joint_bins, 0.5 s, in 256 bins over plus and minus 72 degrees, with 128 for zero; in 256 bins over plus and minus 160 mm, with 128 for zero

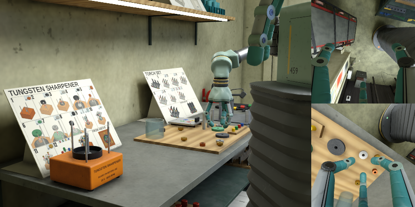R joints 83 125 -108 128 -125 81 110, 114 -543 91, 0 0 -100, 63 78 0, 44, tips 0 -31 147, 26 15 147, -26 15 147. L joints -12 124 28 117 -87 104 -84, 346 357 387, 0 0 -100, 0 -100 0, 142, tips 0 82 147, 71 -41 147, -71 -41 147. Torso joints 455. Base. Camera 604 796 397, -17 -97 -16, -99 17 0

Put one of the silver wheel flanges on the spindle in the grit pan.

134 126 114 125 123 121 132 80 128 128 128 128 128 128 128 128 128 128 128 128 128 128 128 128 255 128 128 128 128 128 128 128 128 128 128 128 128 128
